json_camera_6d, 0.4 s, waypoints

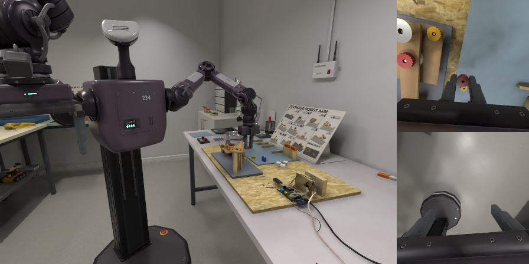R -271 41 340, 3 97 23, -73 18 -66, 110. L 278 81 1082, 3 97 23, 94 -11 32, 23. Base. Camera 410, -3 -97 -23
{"right": {"position": [-0.271, 0.041, 0.340], "rotation": [0.678, 0.154, -0.719, -0.734, 0.176, -0.655], "gripper": 0.110}, "left": {"position": [0.278, 0.081, 1.082], "rotation": [-0.336, -0.208, 0.918, 0.941, -0.110, 0.320], "gripper": 0.023}, "base": [0.000, 0.000, 0.000]}

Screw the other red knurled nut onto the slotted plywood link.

{"right": {"position": [-0.271, 0.041, 0.340], "rotation": [0.678, 0.153, -0.719, -0.735, 0.178, -0.655], "gripper": 0.110}, "left": {"position": [0.241, 0.024, 1.004], "rotation": [-0.739, -0.135, 0.660, 0.673, -0.191, 0.714], "gripper": 0.000}, "base": [0.000, 0.000, 0.000]}
